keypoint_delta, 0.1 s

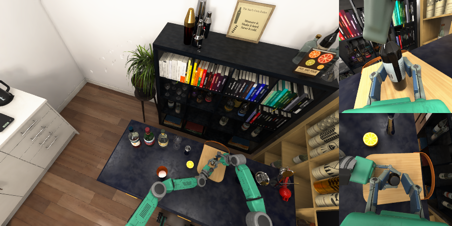R 378 1223 379, -40 86 31, 61 0 79, 30. L 391 1298 383, 68 9 73, 73 0 -68, 29. Base. Camera 1370, 1 84 55, 100 -2 0

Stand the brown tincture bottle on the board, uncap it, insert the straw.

R500500500504501503498501495 L500500500479501520521501480 B500500500
